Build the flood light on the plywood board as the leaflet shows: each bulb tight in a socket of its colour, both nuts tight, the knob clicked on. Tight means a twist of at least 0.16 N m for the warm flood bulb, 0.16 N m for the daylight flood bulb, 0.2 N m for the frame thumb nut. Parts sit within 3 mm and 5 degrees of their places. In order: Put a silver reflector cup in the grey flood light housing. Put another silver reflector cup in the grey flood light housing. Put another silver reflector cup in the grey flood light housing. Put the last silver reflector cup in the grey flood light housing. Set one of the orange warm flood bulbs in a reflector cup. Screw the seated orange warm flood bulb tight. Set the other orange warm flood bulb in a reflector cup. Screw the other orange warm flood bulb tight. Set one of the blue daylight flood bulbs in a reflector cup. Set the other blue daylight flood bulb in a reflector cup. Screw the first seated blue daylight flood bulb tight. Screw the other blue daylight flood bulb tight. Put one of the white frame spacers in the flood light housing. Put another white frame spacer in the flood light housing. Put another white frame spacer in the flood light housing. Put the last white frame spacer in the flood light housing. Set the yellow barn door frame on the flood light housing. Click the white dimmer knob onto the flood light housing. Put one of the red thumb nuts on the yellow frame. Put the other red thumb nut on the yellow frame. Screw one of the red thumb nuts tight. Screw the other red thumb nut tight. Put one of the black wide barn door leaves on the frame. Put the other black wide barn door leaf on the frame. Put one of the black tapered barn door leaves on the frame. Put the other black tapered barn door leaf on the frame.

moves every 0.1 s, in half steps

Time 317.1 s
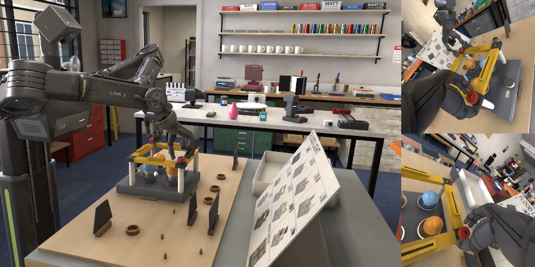C515 R487576472498600498586503551034t513517605i520562606m505563605r492533554l482533548e403521426 L458577525499600501429498570033t512483604i520438605m505437605r492466552l482466548e446504611

R500500497504362498500 L500496497498368496500r500500502e501448375
R499504501506362500500l500500501e571560553 L499496499501368496500e473420350
R497504503507390498500l500500501 L497498500501368496500r500501502l501501501e452414338
R497502506507432498500l500500501 L499502501501368496500e443430341
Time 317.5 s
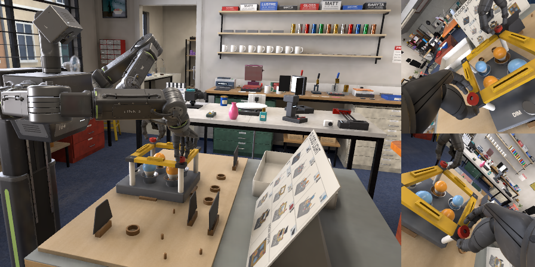C515 R487577471499600499528501596034t513516605i520562605m505563605r492534555l482533549e411532432 L458577524498600500400498503033t512484604i520438605m505437605r492466554l482466549e444493590

R496500504 L497504503501394496500e450454374
R494500503500490500500l501499501 L496502502503434497500
R497498503
hold
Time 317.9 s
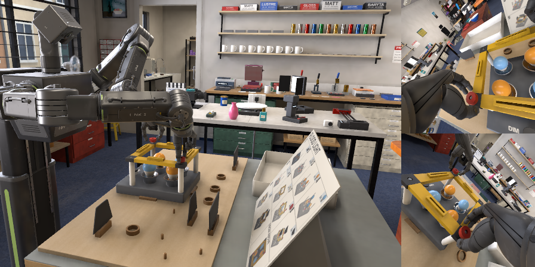C515 R487577471500600501515499599034t513516605i520562605m505563605r492534555l482533550e414533434 L458577524500600500410500457033t512484604i520438605m505437605r492467555l482467550e438487574

hold
hold
R497502503500502500500t500504500i500497500m500496500 L499502501t501497500i499504500m501503500
R496504502500504500500t500505500i500495500m500495500 L499504501500502500500t501495500i499505500m501504500
